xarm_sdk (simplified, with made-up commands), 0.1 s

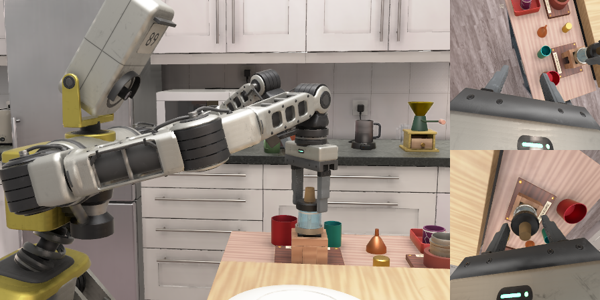R 490 67 130, 0 0 -100, -71 71 0, 67. L 448 302 185, 49 -17 -86, -33 -94 0, 66. Base. Camera 600 -1003 397, -26 96 -15, 97 26 -1
right.set_servo_cartesian([489.8, 66.9, 130.1, -180.0, -0.2, -134.9])
right.set_gripper_position(516)
left.set_servo_cartesian([448.2, 301.8, 185.1, 180.0, -31.2, -19.2])
left.set_gripper_position(512)
base.move(0.0, 0.0, 0.0)

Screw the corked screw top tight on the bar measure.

right.set_servo_cartesian([489.8, 66.7, 130.1, -179.9, -0.1, -135.0])
right.set_gripper_position(207)
left.set_servo_cartesian([448.4, 301.7, 185.3, 180.0, -31.2, -19.2])
base.move(-0.2, 0.0, 0.0)
